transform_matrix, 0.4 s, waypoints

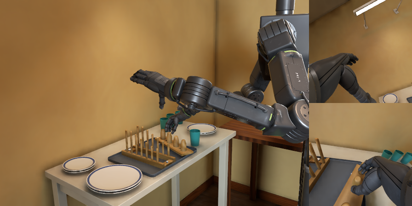R 573 -115 893, 28 38 -88, 80 -61 0, 44, tips 13 11 105, 18 68 106, 3 67 105, -10 68 102, -23 69 92. L 420 452 1219, 67 -46 -58, -65 1 -76, 81, tips 13 20 98, 18 -99 98, 4 -100 100, -11 -100 96, -24 -97 79. Base. Camera 49 1237 1386, 40 -89 -23, -91 -40 -3
right matrix: 0.536 0.795 0.282 0.573 0.701 -0.606 0.377 -0.115 0.471 -0.004 -0.882 0.893; gripper: 0.044; thumb: 0.013 0.011 0.105; index: 0.018 0.068 0.106; middle: 0.003 0.067 0.105; ring: -0.010 0.068 0.102; little: -0.023 0.069 0.092
left matrix: -0.358 -0.651 0.670 0.420 -0.885 0.009 -0.465 0.452 0.297 -0.759 -0.579 1.219; gripper: 0.081; thumb: 0.013 0.020 0.098; index: 0.018 -0.099 0.098; middle: 0.004 -0.100 0.100; ring: -0.011 -0.100 0.096; little: -0.024 -0.097 0.079
base: 0.000 0.000 0.000

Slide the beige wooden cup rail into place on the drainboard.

right matrix: 0.528 0.801 0.284 0.575 0.708 -0.599 0.373 -0.118 0.469 0.004 -0.883 0.850; middle: 0.003 0.068 0.105; ring: -0.010 0.069 0.102; little: -0.023 0.070 0.092
left matrix: -0.358 -0.651 0.670 0.420 -0.886 0.009 -0.464 0.452 0.296 -0.759 -0.579 1.219; index: 0.018 -0.100 0.098; ring: -0.011 -0.101 0.096; little: -0.023 -0.098 0.078
